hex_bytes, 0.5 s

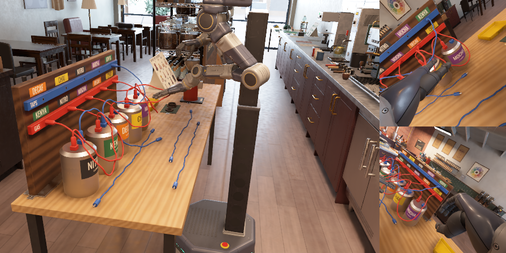R -29 338 1932, -42 88 -24, -84 -47 -26, 26, tips 15 26 124, 21 67 125, 4 67 125, -13 68 121, -27 70 109. L -58 519 1583, -10 99 12, 94 14 -31, 48, tips 69 -88 87, 34 -146 94, 6 -157 98, -23 -148 93, -49 -124 82. Base. Camera 734, 2 37 93, 100 -4 0

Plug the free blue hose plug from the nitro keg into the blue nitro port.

800800800800800800BA380080080080080080080080080080080080080080080080F8957D38008008007DA800800800800800800800800800800800800800800800800800800
